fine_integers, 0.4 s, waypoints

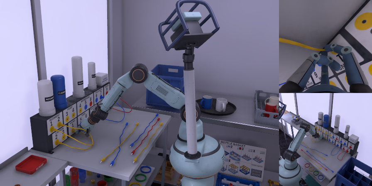R 673 128 33, 71 -10 -70, 70 10 70, 15, tips 0 28 101, 10 0 141, -8 1 141. Base. Camera -283 1545 889, 33 -88 -33, -93 -36 2
67299,12822,3261,16597,17647,5948,1491,0,2799,10121,981,40,14076,-846,130,14096,0,0,0

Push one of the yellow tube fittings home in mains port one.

68509,12879,3725,16593,17648,5951,78,0,2791,10077,-368,-100,13283,766,-97,13152,9,2,1
